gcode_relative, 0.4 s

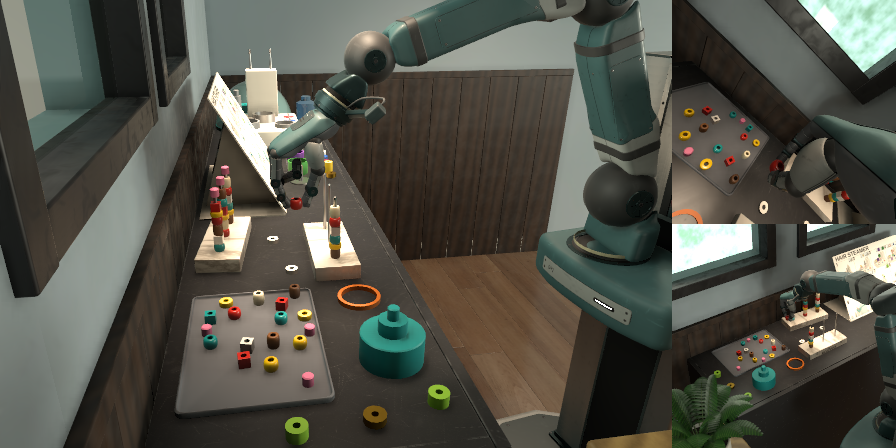R 621 -72 166, 1 0 -100, 99 -16 1, 5, tips 15 33 124, 16 61 125, 6 45 63. Base. Camera 802 690 454, -28 -88 -39, -95 31 0

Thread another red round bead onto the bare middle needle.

G91 G1 X-55.1 Y-70.0 Z10.8 A0.0 B-0.1 C-8.7 S0.0
